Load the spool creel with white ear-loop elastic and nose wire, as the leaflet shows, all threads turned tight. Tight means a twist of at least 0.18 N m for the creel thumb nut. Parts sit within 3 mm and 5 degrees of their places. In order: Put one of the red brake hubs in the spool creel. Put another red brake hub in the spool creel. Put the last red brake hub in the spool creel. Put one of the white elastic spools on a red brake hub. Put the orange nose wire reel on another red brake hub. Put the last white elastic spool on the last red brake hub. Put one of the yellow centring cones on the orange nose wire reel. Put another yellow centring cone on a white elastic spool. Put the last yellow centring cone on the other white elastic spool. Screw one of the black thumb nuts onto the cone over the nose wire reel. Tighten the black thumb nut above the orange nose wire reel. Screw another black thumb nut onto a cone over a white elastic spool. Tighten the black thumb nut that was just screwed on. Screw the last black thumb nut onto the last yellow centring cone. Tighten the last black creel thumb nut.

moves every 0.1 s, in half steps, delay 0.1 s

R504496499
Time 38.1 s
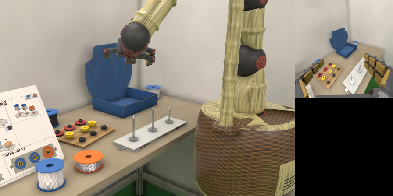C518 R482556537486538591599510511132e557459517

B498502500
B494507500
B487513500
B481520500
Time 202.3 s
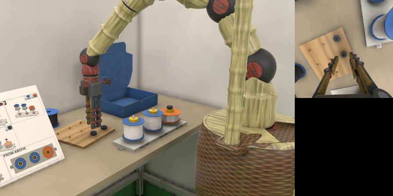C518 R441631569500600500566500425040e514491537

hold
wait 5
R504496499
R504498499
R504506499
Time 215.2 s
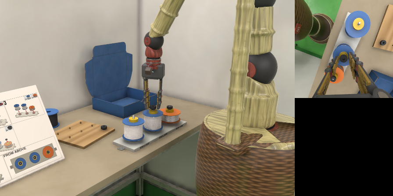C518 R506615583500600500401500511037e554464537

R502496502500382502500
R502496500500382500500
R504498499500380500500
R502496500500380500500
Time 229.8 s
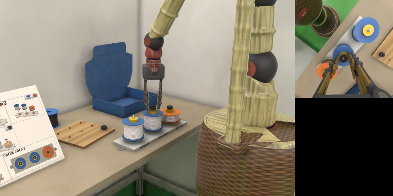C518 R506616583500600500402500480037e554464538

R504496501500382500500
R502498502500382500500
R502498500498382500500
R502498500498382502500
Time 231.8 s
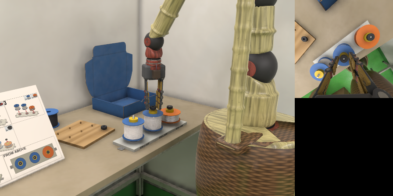C518 R506616583500600500595500531037e554465538

hold
hold
hold
hold
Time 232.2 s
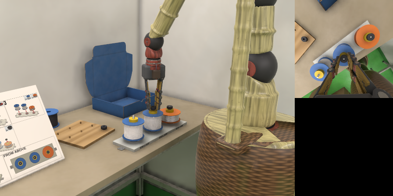C518 R506616583500600500595500531027e554465538

hold
hold
hold
hold
R502496500500548502500
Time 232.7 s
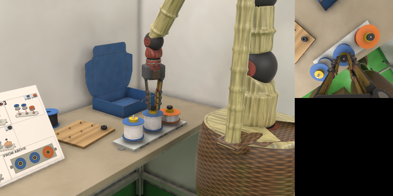C518 R506616583500600500595500531026e554465538

R502496500500594500500
R502496500500616500500
R502496500500618500500
R502496500500620500500
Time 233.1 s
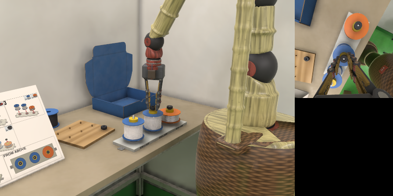C518 R506616583500600500595500470026e554465538

R500496500500620500500
R500496500500618500500
R500496500500618500500
R500496500500618500500
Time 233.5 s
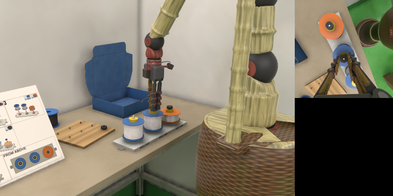C518 R506616583500600500541500409026e554465538

R500496500500620500500
R500496500500620500500
R500496502500618500500
R500496502500618500500
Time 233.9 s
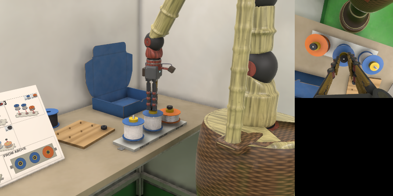C518 R506616583500600500460500408026e554465538

R500496502500618500500
R500496502502620500500
R500496502502620500500
R500496502502618500500
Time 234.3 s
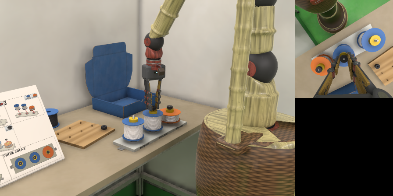C518 R506616583500600500405500468026e554465538

R500496502502618500500
R500496502502620500500
R500496502502620500500
R500496502500618500500
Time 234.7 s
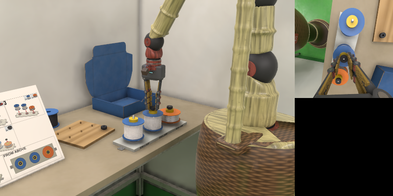C518 R506616583500600500413500550026e554465538

R502496502500618500500
R502496502500618500500
R502496502500618500500
R502496502500620500500
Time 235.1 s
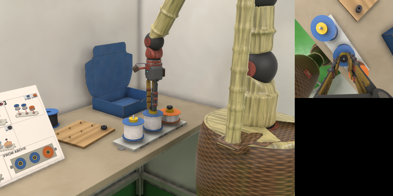C518 R506616583500600500478500598026e554465538

R502496502500612500511
R502496502500572500500
R502496502500530500500
hold
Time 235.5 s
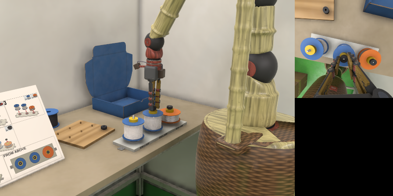C518 R506616583500600500540500592026e554465538

hold
hold
R503498497500490500500
R503498497500452500500
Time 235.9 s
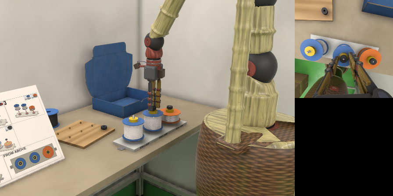C518 R506616583500600500541500591037e554465538

R504498499500410500500
R502496500500388500500
R502496500500382500500
R502496500500382500500
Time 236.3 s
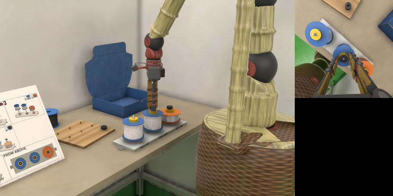C518 R506616583500600500480500598037e554465538

R504498501500382500500
R502498502500382500500
R502498500498380500500
R502496500498380502500
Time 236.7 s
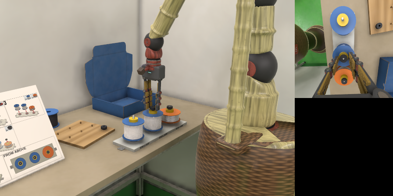C518 R506616583500600501414500551037e554465538

R504496499500382502500
R504496499500382502500
R504498499500382500500
R502498502500382500500
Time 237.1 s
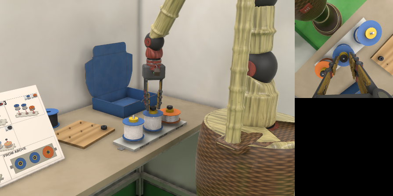C518 R506616583500600500405500470037e554465538

R502498502500380500500
R502496500500380500500
R502496500500382500500
R502496500500382502500
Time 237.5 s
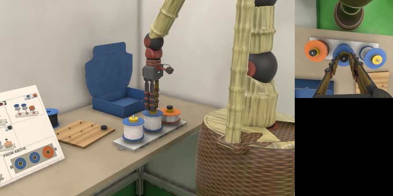C518 R506616583500600500459500409037e554465538

R502496500500382502500
R504496499500382502500
R504498499500380500500
R504498499500380500500
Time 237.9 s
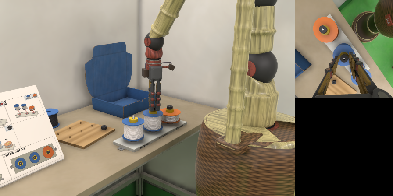C518 R506616583500600500539500408037e554465538

R502498500500382500500
R502496500500382502500
R502496500500382502500
R502496500500382502500
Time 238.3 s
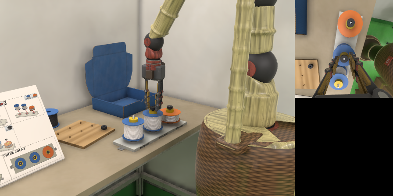C518 R506616583500600500595500468037e554465538

R502498502500388500500
R502498502500428500500
R502496500500470500500
R504496499
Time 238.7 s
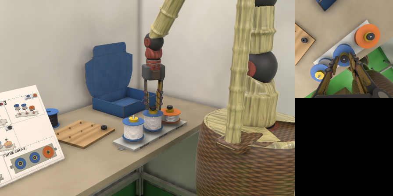C518 R506616583500600500595500530037e554465538

R504496499500500500478
hold
hold
hold
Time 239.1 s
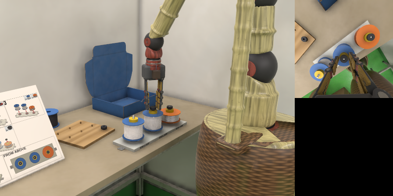C518 R506616583500600500595500531037e554465538

hold
hold
hold
hold
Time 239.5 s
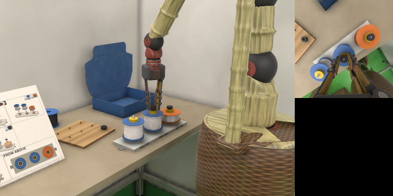C518 R506616583500600500595500531026e554465538

hold
hold
R502498500500546500500
R502498500500592500500
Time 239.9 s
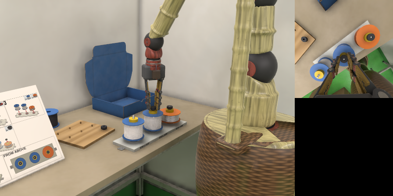C518 R506616583500600500596500529026e554465538

R502498500500616500500
R502498500500616500500
R502498500500616500500
R502498498500616500500
